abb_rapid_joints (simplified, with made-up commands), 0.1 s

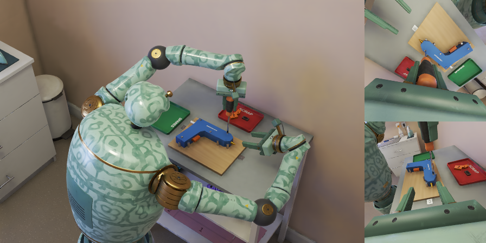R joints 83 46 -52 81 -80 105 -104, 566 -165 123, -24 88 -41, 96 27 -1, 56. L joints 139 -2 -104 61 -93 113 65, 569 -35 199, 0 0 -100, -68 74 0, 30. Torso joints 149. Base. Camera -444 -1041 1514, 43 56 -70, 79 -61 0
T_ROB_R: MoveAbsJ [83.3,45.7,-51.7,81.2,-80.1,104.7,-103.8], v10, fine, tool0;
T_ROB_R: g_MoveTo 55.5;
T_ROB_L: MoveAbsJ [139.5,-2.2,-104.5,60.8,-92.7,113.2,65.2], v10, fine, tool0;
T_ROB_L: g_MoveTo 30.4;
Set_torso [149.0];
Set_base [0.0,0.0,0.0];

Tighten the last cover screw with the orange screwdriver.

T_ROB_R: MoveAbsJ [83.4,45.7,-51.8,81.2,-80.1,104.7,-103.8], v10, fine, tool0;
T_ROB_L: MoveAbsJ [139.2,-2.7,-104.9,59.9,-92.2,113.1,33.9], v40, fine, tool0;
T_ROB_L: g_MoveTo 0.0;
Set_base [-0.1,0.0,0.0];
